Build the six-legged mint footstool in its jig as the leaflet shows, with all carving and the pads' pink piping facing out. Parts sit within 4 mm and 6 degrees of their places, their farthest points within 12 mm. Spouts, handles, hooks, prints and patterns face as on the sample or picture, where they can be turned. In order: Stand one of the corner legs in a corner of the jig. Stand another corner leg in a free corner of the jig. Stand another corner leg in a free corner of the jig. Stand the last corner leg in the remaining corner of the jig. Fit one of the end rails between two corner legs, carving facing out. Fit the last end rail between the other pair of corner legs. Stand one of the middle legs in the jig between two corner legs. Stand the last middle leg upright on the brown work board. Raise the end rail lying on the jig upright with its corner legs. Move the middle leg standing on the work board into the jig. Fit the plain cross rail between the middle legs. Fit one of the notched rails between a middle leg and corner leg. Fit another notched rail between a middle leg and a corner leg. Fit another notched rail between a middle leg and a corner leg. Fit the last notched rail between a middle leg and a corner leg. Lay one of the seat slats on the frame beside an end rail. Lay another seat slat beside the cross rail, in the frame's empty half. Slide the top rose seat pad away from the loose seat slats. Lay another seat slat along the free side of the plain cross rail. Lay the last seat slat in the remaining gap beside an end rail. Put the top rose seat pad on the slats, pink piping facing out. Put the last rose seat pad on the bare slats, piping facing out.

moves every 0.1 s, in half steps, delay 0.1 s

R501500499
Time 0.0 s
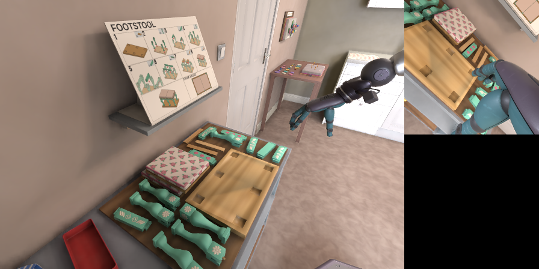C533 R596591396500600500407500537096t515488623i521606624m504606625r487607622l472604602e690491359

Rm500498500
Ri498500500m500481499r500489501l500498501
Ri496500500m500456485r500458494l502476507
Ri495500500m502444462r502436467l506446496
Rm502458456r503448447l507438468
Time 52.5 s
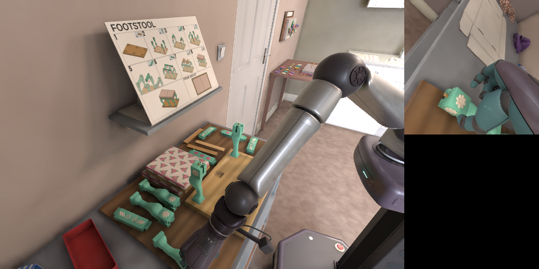C533 R498646311480597517435500424034t514513624i515581625m506544574r490540566l478539560e577533361

R504534498
R504532501
R501520501
hold
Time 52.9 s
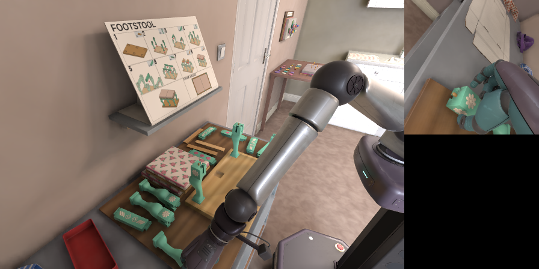C533 R498651311480597517435500424034t514513624i515581625m506544574r490540566l478539560e575536359

hold
Rt500505500i500495500
hold
Ri500495500
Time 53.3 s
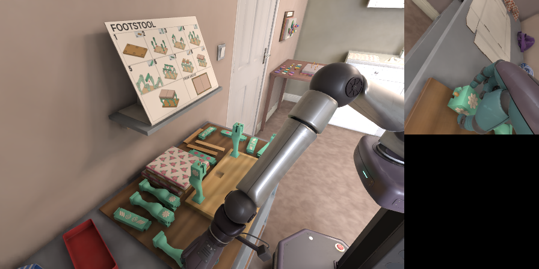C533 R498652311480597517435500424031t514515624i515579625m506544574r490540566l478539560e575537359

Rt500504500i500495500
Rt500504500i500495500
Ri500495500
Rt500504500i500494500
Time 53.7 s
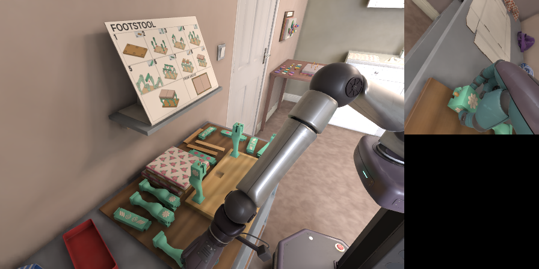C533 R498652311480597517435500424024t515519624i515574625m506544574r490540566l478539560e575537359

Rt500505500i500494500
Rt501503499i501497499
Rt501507498i501493498m500500498r500500498l501500498
Rm500500497r500500497
Rt500508499i500492499m500500497l501500497
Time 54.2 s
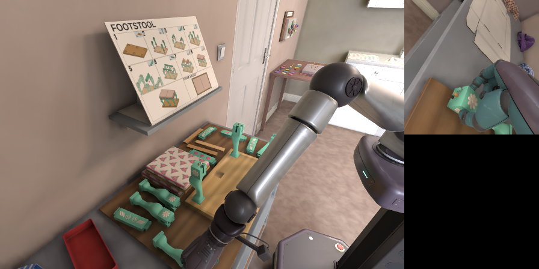C533 R498652311480597517435500424021t515521624i515571625m506544574r490540566l479539559e575537359

Rm500500497r500500497
Rm500500497r500500497l500500497
Rm500500497
Rm500500497r500500497l500500498
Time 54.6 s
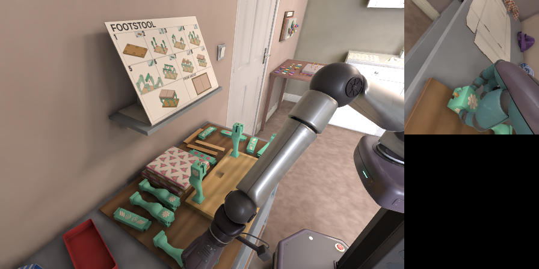C533 R498652311480597517435500424021t515521624i514570626m507544569r490540561l479539555e575537359

Rm500500497l500501498
R501484501
R501458501m500501498r500501498
R499430504
R495408509r500501499l500501499
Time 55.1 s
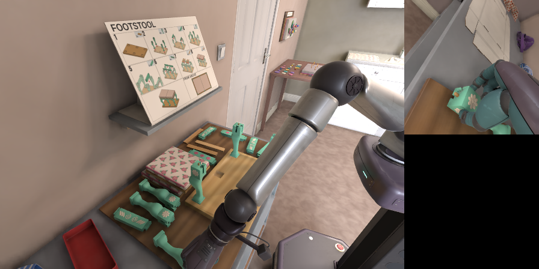C533 R498651311480597517435500424021t515521624i514570626m507544566r490540559l478540553e576536359

R489398515
R482394519r500502499
R477398525
R469400531
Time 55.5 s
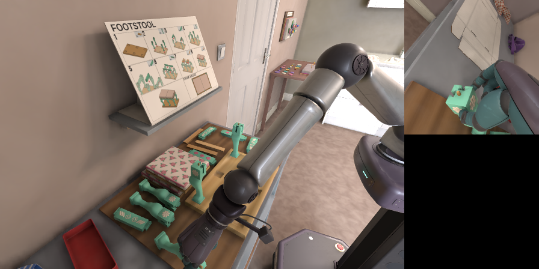C533 R496636313480597517435500424021t515521624i514570626m507545565r490541558l478541552e579528366

R459408539
R453418546
R447436552
R448456550
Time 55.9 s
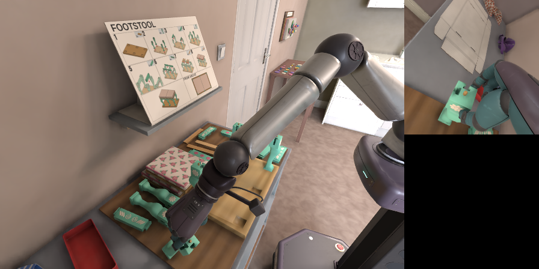C533 R489619319480597517435500424021t515521624i514570626m507545565r490543557l478541552e580525375

R459474541
R477488525
hold
hold
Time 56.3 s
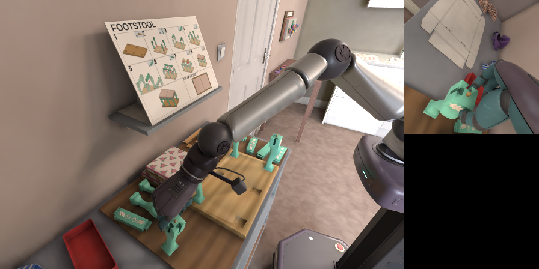C533 R482614325481597517435500424021t515521624i514570626m507545565r490543557l478541552e579529380

R503496500
hold
hold
hold
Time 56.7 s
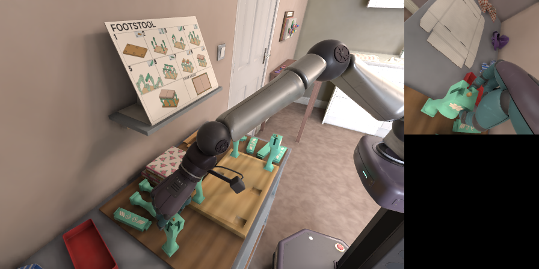C533 R481613326480597517435500424021t515521624i514570626m507545565r490543557l478541552e579529380

hold
R504496498
hold
hold
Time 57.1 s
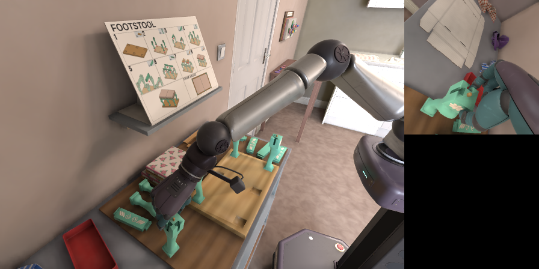C533 R481613326480597517435500424021t515521624i514570626m507545565r490543557l478541552e579529380

hold
R501498501
hold
R504496501500502500500t499511498i502489498r500500501
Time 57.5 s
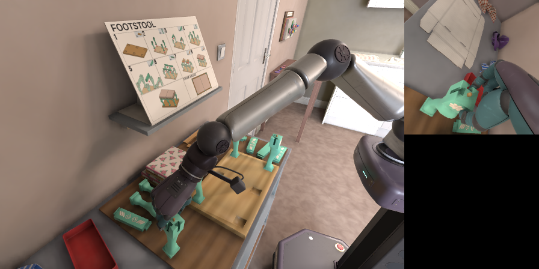C533 R481613326480597517435500424021t515521624i514570626m507545565r490543557l478541552e579529380

R516492506500510500500t500521495i503479494m500499501r500499501l501500501
R527486512500520497500t502532489i505469488l501500500
R539482519500532494500t504534488i506467486m500500499r499500499e528448472
R545480522498540493500t504535487i506466486m500501498l500500499
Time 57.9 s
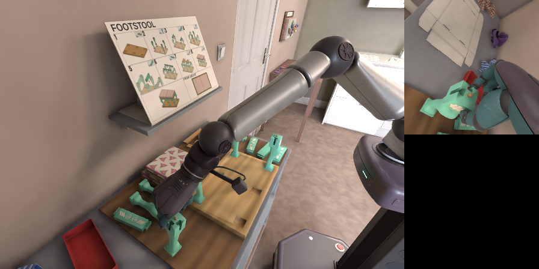C533 R483612326482597518432500427020t513522624i514569625m507544565r490542558l479541553e580526379

R548480525498546493500t504535488
R545480525497548492500r500501499l500501499
R545480525497548492500m500500499r500501499
R542482525495548493500
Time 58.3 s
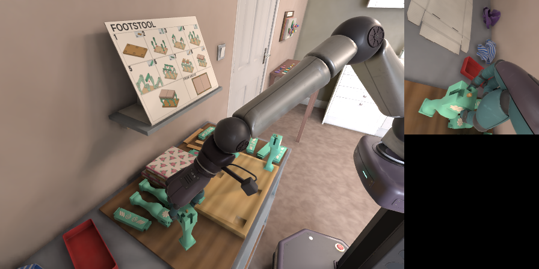C533 R489610330489597520418502443019t513523624i517569626m507545564r490542557l478541552e587515371

R541484524497548494500
R541484524496548496500t507535488
R539484522497548497500
R539486522496548499500
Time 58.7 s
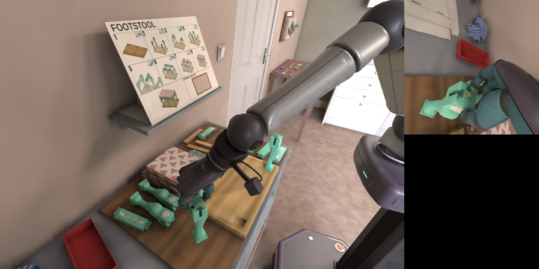C533 R497607334500598519404505472019t512523624i518569626m507545563r490543556l478542551e594508363

R538488521496548499500
R538488521496548499500t507535487
R538488521497548500500
R538488521497548500500
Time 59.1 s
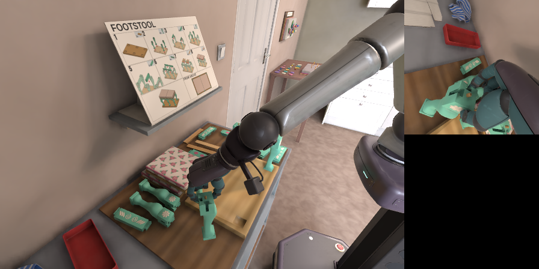C533 R504606338506599515400506500019t513523624i518569626m507545563r490543556l478542551e600504355

R536490520497548503500
R536492520497548503500
R533490520497548503500
R533492520499548501500t507535487
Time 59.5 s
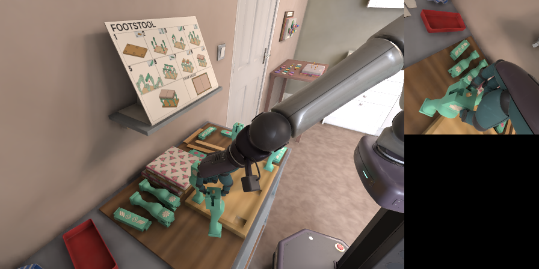C533 R509604341508599512403505524019t514523624i518569626m507545563r490543556l478542551e605502349

R532492518499548501500
R533492517500548503500
R532492516500548503500
R532494516500548503500
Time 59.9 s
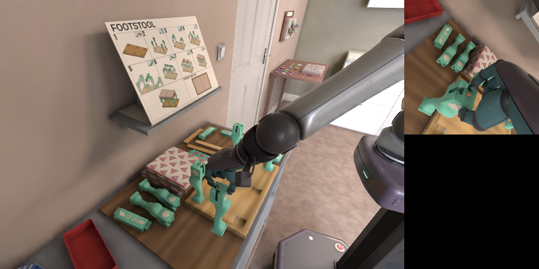C533 R515603344510599507416504554019t517523624i517569626m507545563r490543556l478542551e608502344

R530494514500548503500
R530494514502548504500e499506483
R530494511503548503500
R529494513503548503500
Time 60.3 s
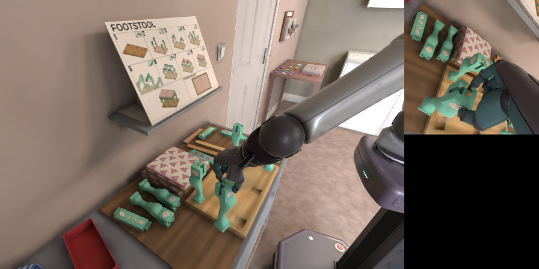C533 R519602346509599505434503575019t518523624i517569626m507545563r490543556l478542551e609502340

R529494513501548501500
R527496512501548501500
R529496510503548500500
R527498512503548500500
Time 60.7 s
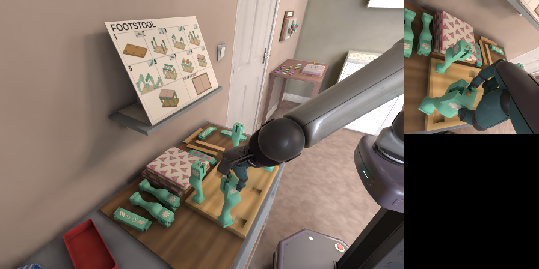C533 R524602348509600503458501591019t518523624i517569626m507545563r490543556l478542551e608504338

R526496510503548500500
R526498507503548500500
R526498507503548500500
R526498507503548500500
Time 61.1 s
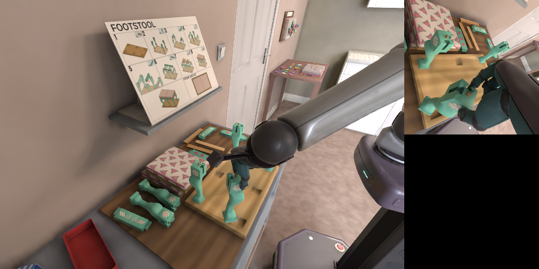C533 R528602350510600502486499599019t518523624i517569626m507545563r490543556l478542551e606507335

R524500506501548499500
R523502505501548499500
R523504505501548499500
R524508503500548500500
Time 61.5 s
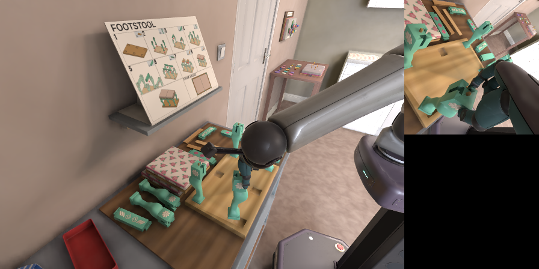C533 R532602350510599501514498599019t518523624i517569626m507545563r490543556l478542551e603510334

R523512502499548499500
R521520500499546499500
R517530499497538500500
R514538502497530500500
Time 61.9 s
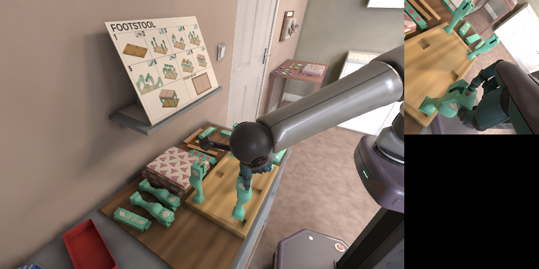C533 R535604351511599497541498591019t518523624i517569626m507545563r490543556l478542551e600513334

R510528501497518500500
hold
hold
hold
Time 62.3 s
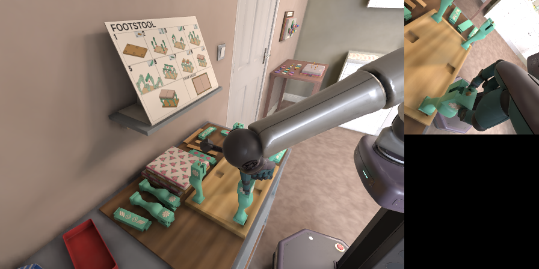C533 R537609351510599495553499585019t518523624i517569626m507545563r490543556l478542551e597516334

hold
R503508500499502501500t503535487
R503516500
R503522500
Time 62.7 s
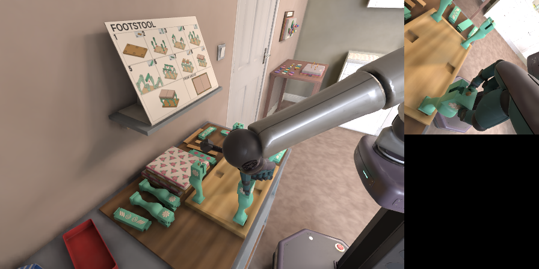C533 R537610350510599495553499585019t518523624i517569626m507545563r490543556l478542551e597516334

R503520500
R503518503
R503518503
hold
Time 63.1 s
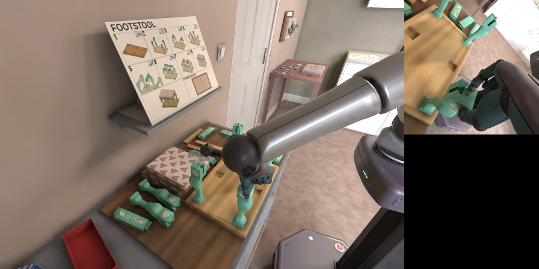C533 R537613350510599494554500584019t517523624i517569626m507545563r490543556l478542551e596518334

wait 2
R503502500t501518496i501482495
Rt500501500i500499500
Rt500498500i500502500
Rt501496500i501504500
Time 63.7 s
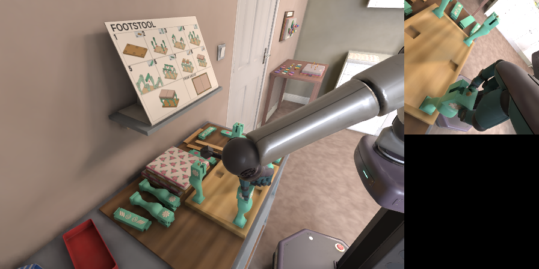C533 R537615350510599494554500584021t517522625i517570626m507545563r490543556l478542551e595518334

Rt500491500i500509500m500499503r500499502l500499501
Rt499492500i499510500m500499507r500500504l501497503
Rt498496500i498505500m500498507r500499504l500499503
Rm500499507l501498505
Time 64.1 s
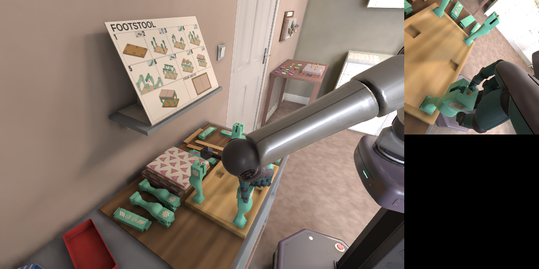C533 R537616350510599494554500584030t517516625i517577626m507544564r490542557l478542552e595519333

Rt499501500i499498500m500500505r500497504
Rr500498504l501499504
Rr500499504l500500502
Rr500500502l500500502
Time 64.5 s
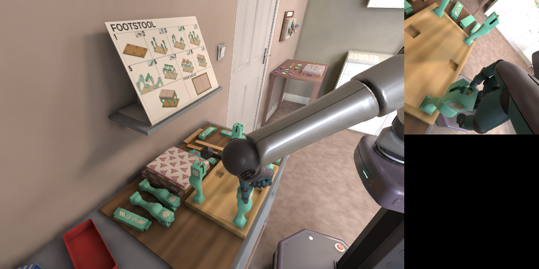C533 R537616350510599494554500584032t516514625i515579626m507543573r490540563l479539557e595518333

Rr500500502
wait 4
R503500503
hold
hold
R500476503
R499456504
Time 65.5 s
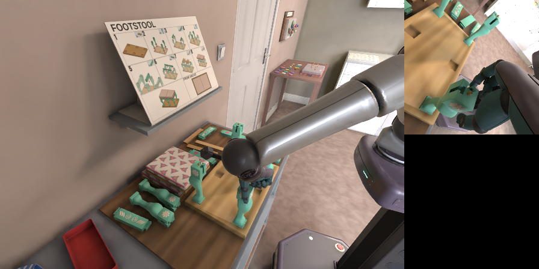C533 R537616350510599494554500584032t516514625i515579626m507543574r490540566l478539559e595519333

R496440504
R497442503
R499460501
R501478501
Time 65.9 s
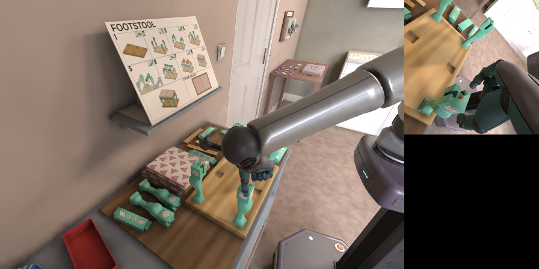C533 R536608351510599494554500584032t516514625i515579626m507543574r490540566l478539559e597515335

hold
hold
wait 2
Rt499498501i500504501m499500505
Rt499490501i503513501m499502521
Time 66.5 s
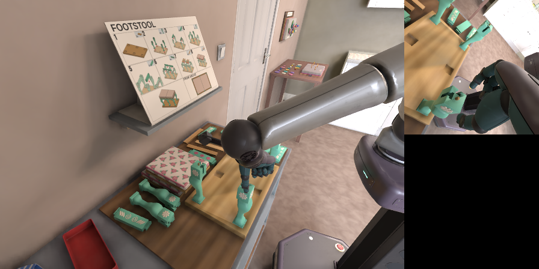C533 R536605351510599494554500584032t516514625i515579626m507543574r490540566l478539559e598515335

Rt500481500i505521500m498522543
Rt500478498i506521498m500555545
Rt500483497i506514497m500554529
Rm502542509
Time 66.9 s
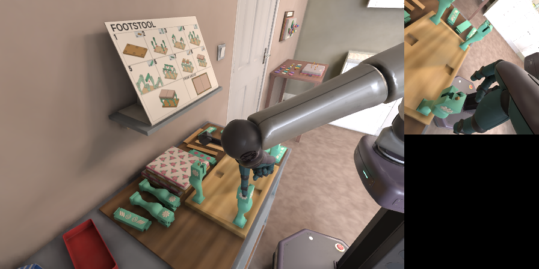C533 R536605351510599494554500584058t515501626i519596627m505552607r490540566l478539559e598515335

Rm501519500
hold
hold
hold
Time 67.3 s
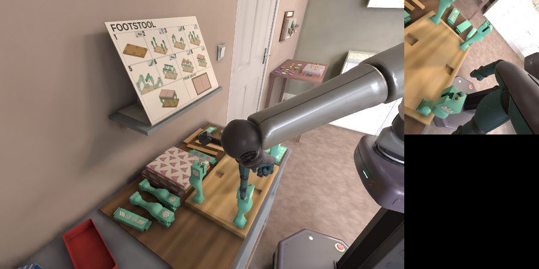C533 R536605351510599494554500584096t515488623i523602626m506605626r490540566l478539559e598515335

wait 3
R508478518496492502500t500515502i500493500m500490500
R513460539492482503500t500517502i500491500m500488500
R526450572487476505500t500516501m500488500
R540454599486474506500t500511500i500492499m500488500
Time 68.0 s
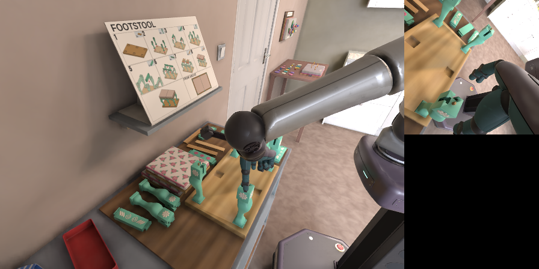C533 R537601354509599492549503587079t515502625i523593626m506597625r490540566l478539559e600512337

R550466617490480508500t500509500i500490500m500488500
R555478624496484507500i500490500m500489500
R555492626502492507500t501510499i500498500m500498499r500500499
R554500628506496505500t500501500i500497500m500497500r500500501
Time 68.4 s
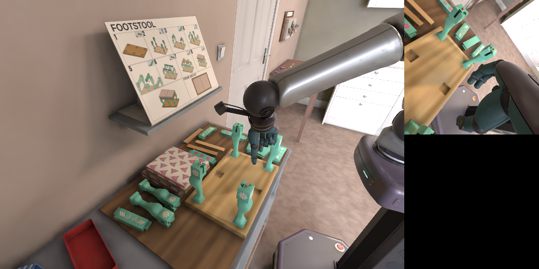C533 R543596371507599487539509592058t515511625i523584626m506584625r490540566l478539559e609500346

R554508628509500505500t500508499i500496499m500495499r500500499
R552514626513504506500t501517497i500489499m500488498r500500497l501500498
R550520627515508508500t500497500i501499500m500499500r500501500l501500500
R547524627515510508500r500500501
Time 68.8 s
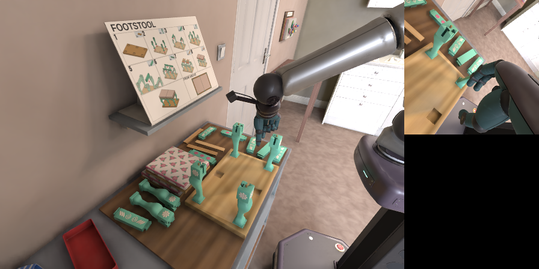C533 R552598396503600492538506592037t516525623i523576625m506576624r490540564l479539558e613495352

R544530627516512506500l500500501
R541536627516512506500t500495500i500502500
R535542627516514506500
R531546626516514506500e443534527
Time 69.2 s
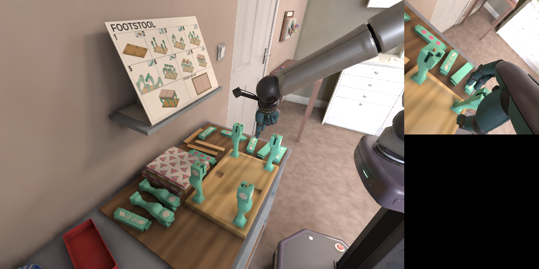C533 R558603418498600501544500590053t515513624i524581625m506581625r490540566l479539559e610497355

R524550625516516506500e435544533
R520552624516516506500e428554537
R513558623514514505500e424562542
R507560620513514504500e423570552
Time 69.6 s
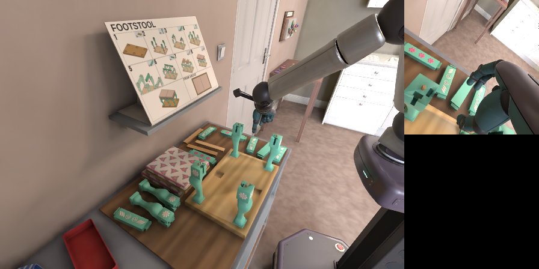C533 R561611437496600509551494586053t515513624i524581625m506581625r490540566l479539559e599504360

R498564620510512504500e426576563
R494568619509510502500e432580571
R485572617506508503500
R480574614
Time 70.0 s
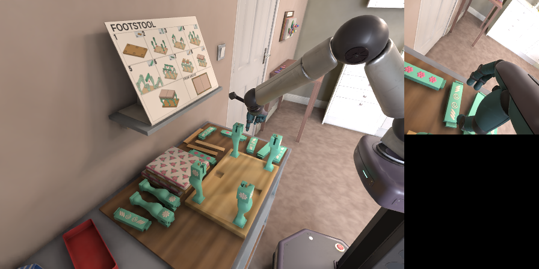C533 R561622457495599515558490581053t515513624i524581625m506581625r490540566l479539559e587516370

R472576610497500500500
R467578608493496499500
R461580602486492495500
R456580593481486494500
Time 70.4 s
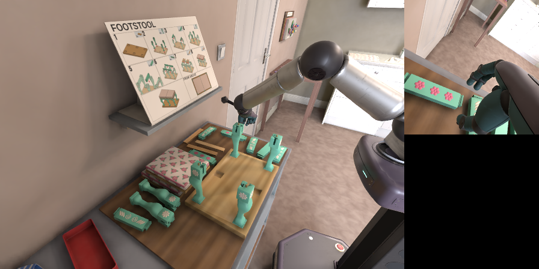C533 R555637479496599514558491581053t515513624i524581625m506581625r490540566l479539559e579531386

R464572572478484494500
R474558549480484495500
R486534528487488496500
hold
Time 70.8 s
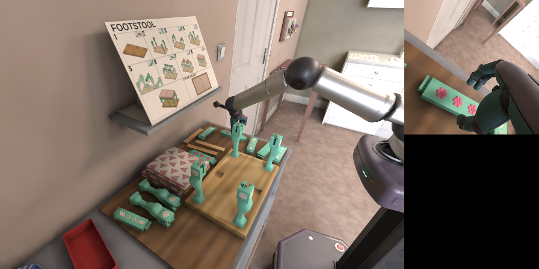C533 R549649490500600502551498586053t515513624i524581625m506581625r490540566l479539559e579544404

hold
hold
R501500499
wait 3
R500500497
R498500496
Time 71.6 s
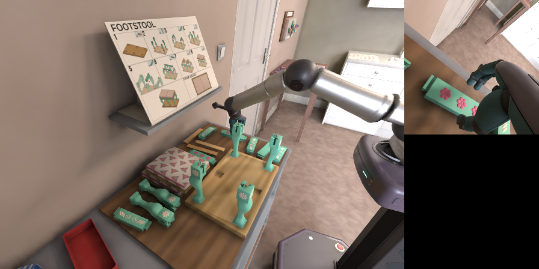C533 R548650491500600501549499587053t515513624i524581625m506581625r490540566l479539559e579546407

hold
hold
hold
R501514499499500501500
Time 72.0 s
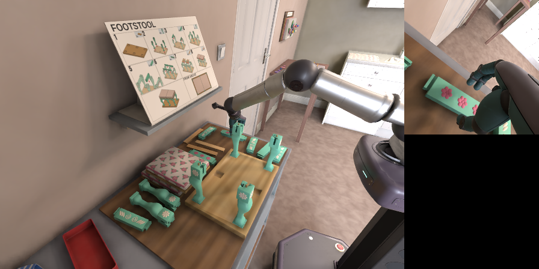C533 R548650490500600501549499587053t515513624i524581625m506581625r490540566l479539559e579547407

R503528497
R504538498
R503538500
R503526500
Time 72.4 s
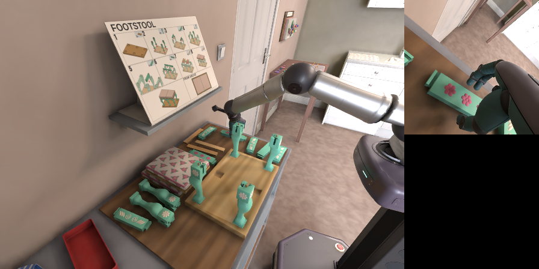C533 R548655490500600500549500587053t515513624i524581625m506581625r490540566l479539559e579549407

hold
hold
Rt500506500i500495500m500495500
hold
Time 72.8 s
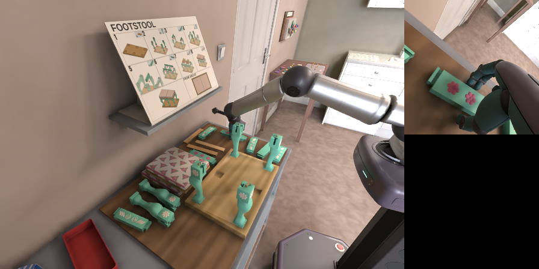C533 R548658490500600500549500587053t515513624i524581625m506581625r490540566l479539559e578552408

Ri500495500
Rt500504500i500495500m500496500
Rt500503500i500495500m500496500
Rt500503500i500495500m500496500
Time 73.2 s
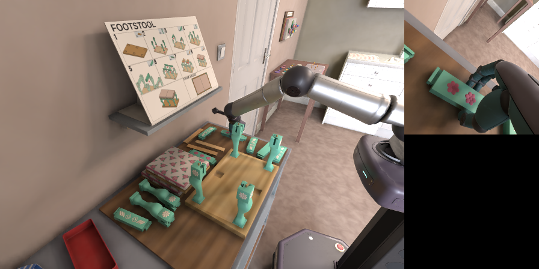C533 R548658490500600500549500587040t515519624i524574625m506574625r490540566l479539559e578552408

Rt500503500i500495500m500496500
Rt500499500i500497500m500496500
Ri499500500m500499500
Rt500507499i499497499m500499499
Rt501515498i499494499m500497499r500500497l500500498
